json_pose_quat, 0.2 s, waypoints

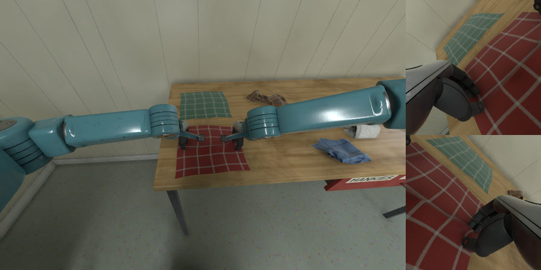R 572 -127 814, 0 0 -100, 100 -3 0, 19, tips 15 32 123, 20 65 124, 4 68 124. L 575 71 814, 0 -1 -100, -100 3 0, 17, tips 16 -33 123, 20 -63 124, 4 -67 124. Base. Head 0 45. Camera 210 0 1228, 71 0 -71, 0 -100 0
{"right": {"position": [0.572, -0.127, 0.814], "rotation": [0.002, 0.716, 0.698, 0.001], "gripper": 0.019, "thumb": [0.015, 0.032, 0.123], "index": [0.020, 0.065, 0.124], "middle": [0.004, 0.068, 0.124]}, "left": {"position": [0.575, 0.071, 0.814], "rotation": [0.004, 0.698, -0.716, 0.001], "gripper": 0.017, "thumb": [0.016, -0.033, 0.123], "index": [0.020, -0.063, 0.124], "middle": [0.004, -0.067, 0.124]}, "base": [0.000, 0.000, 0.000], "head": [0.000, 0.784]}

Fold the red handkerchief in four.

{"right": {"position": [0.570, -0.127, 0.813], "rotation": [0.001, 0.716, 0.698, 0.000], "gripper": 0.029, "thumb": [0.015, 0.026, 0.125], "index": [0.021, 0.069, 0.125], "middle": [0.004, 0.068, 0.126]}, "left": {"position": [0.573, 0.071, 0.813], "rotation": [0.005, 0.698, -0.716, 0.000], "gripper": 0.026, "thumb": [0.015, -0.026, 0.125], "index": [0.021, -0.068, 0.126], "middle": [0.004, -0.067, 0.125]}}
